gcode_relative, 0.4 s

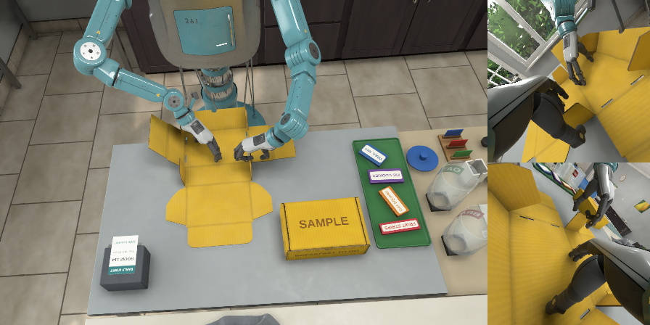R 476 -27 795, 3 2 -100, 73 68 3, 96, tips 15 -12 122, 21 104 124, 4 103 125. L 563 125 846, 0 -14 -99, -3 99 -14, 47, tips 18 -8 119, 16 -91 122, 5 -48 98. Base. Camera 1277 122 1950, -54 -2 -84, 5 100 -5

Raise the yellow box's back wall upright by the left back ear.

T1 G91 G1 X0.0 Y0.0 Z0.0 A0.0 B0.0 C0.0 S86.7
T2 G91 G1 X0.0 Y0.0 Z0.0 A0.0 B0.0 C0.0 S96.0
T2 M100 (thumb) -1.3 11.7 -0.7
T2 M100 (index) 3.6 -6.8 -1.3
T2 M100 (middle) -0.3 -37.3 7.8
